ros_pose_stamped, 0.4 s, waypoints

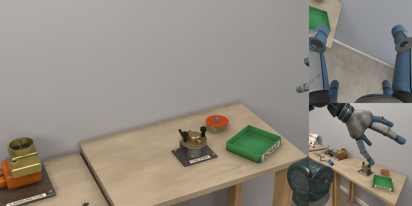R 335 -265 406, 47 -72 -51, -74 -64 22, 160, tips 0 -93 158, 93 0 158, 0 93 158, -93 0 158. Base. Camera -286 1124 1142, 62 -62 -48, -72 -69 -4
pose: {position: {x: 0.3350, y: -0.2653, z: 0.4059}, orientation: {x: 0.813, y: -0.311, z: 0.398, w: 0.290}}
gripper: {position: 0.1604}
thumb: {thumb_x: 0.0000, thumb_y: -0.0933, thumb_z: 0.1576}
index: {index_x: 0.0931, index_y: 0.0000, index_z: 0.1576}
middle: {middle_x: 0.0000, middle_y: 0.0931, middle_z: 0.1576}
ring: {ring_x: -0.0931, ring_y: 0.0000, ring_z: 0.1576}
base: {forward: 0.0000, left: 0.0000, turn_left: 0.000}

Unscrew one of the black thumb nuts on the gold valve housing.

pose: {position: {x: 0.3349, y: -0.2683, z: 0.4056}, orientation: {x: 0.813, y: -0.311, z: 0.397, w: 0.290}}
base: {forward: 0.0728, left: -0.0001, turn_left: 0.000}
